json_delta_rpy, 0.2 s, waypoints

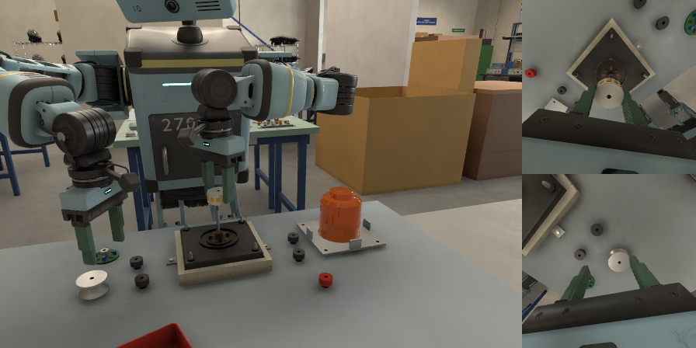R 516 -219 88, 0 0 -100, 88 -47 0, 71. L 467 -1 145, 0 -1 -100, -85 -53 0, 46. Base. Camera 1128 -97 404, -91 26 -31, 27 96 -1

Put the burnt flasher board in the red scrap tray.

{"right": {"position": {"x": -11.4, "y": 52.5, "z": 15.0}, "rotation": {"roll": 0.0, "pitch": 0.0, "yaw": 7.0}, "grip": 0.29}, "left": {"position": {"x": 23.8, "y": 28.0, "z": 19.0}, "rotation": {"roll": 0.5, "pitch": 0.0, "yaw": 2.5}, "grip": 0.32}, "base": {"forward": -0.2, "left": 0.2, "turn_left": 0.0}}
